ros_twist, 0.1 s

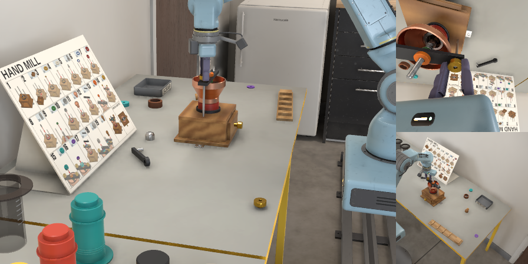R 554 67 947, -1 0 -100, -41 91 1, 24. Base. Camera 230 1432 1312, 23 -91 -35, -97 -25 2

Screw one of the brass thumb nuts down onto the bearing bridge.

twist: {linear: {x: 0.027, y: 0.005, z: -0.001}, angular: {x: -0.01, y: 0.00, z: -2.01}}
gripper: {position: 0.017}
cmd_vel: {linear: {x: 0.000, y: 0.000}, angular: {z: 0.00}}
